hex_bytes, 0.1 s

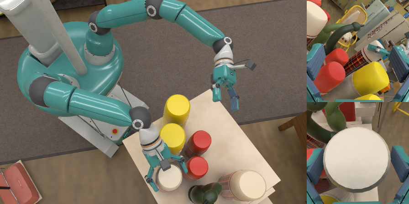R 47 785 42, 40 62 -68, -86 0 -51, 96. L 231 725 269, -6 0 -100, -72 -69 4, 96. Camera 1094, -1 93 37, 100 1 0

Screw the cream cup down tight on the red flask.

7FB7F38018B27FF772014800800800800800800000
